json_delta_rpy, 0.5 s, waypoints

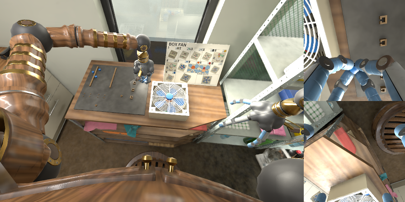R 366 -420 212, 9 15 -99, -25 96 12, 195, tips 0 -110 179, 109 0 179, 0 109 179, -109 0 179. L 651 109 134, 0 1 -100, -61 79 1, 11, tips 0 15 177, 15 0 178, 0 -16 177, -16 0 177. Base. Head 6 60. Camera 101 5 819, 49 5 -87, 10 -100 0

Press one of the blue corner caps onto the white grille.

{"right": {"position": {"x": 0.1, "y": -0.5, "z": 0.0}, "thumb": {"thumb_x": 0.0, "thumb_y": 0.1, "thumb_z": 0.0}, "index": {"index_x": -0.1, "index_y": 0.0, "index_z": 0.0}, "middle": {"middle_x": 0.0, "middle_y": -0.1, "middle_z": 0.0}, "ring": {"ring_x": 0.1, "ring_y": 0.0, "ring_z": 0.0}}, "left": {"position": {"x": 5.7, "y": -183.8, "z": 31.9}, "rotation": {"roll": -0.3, "pitch": 0.0, "yaw": -8.8}, "grip": 0.00, "thumb": {"thumb_x": 0.0, "thumb_y": -18.5, "thumb_z": -12.0}, "index": {"index_x": -27.3, "index_y": 0.0, "index_z": -17.8}, "middle": {"middle_x": 0.1, "middle_y": 26.8, "middle_z": -17.9}, "ring": {"ring_x": 25.1, "ring_y": 0.8, "ring_z": -16.1}}, "base": {"forward": 0.0, "left": -0.2, "turn_left": 0.0}, "head": {"pan": -0.1, "tilt": 0.0}}
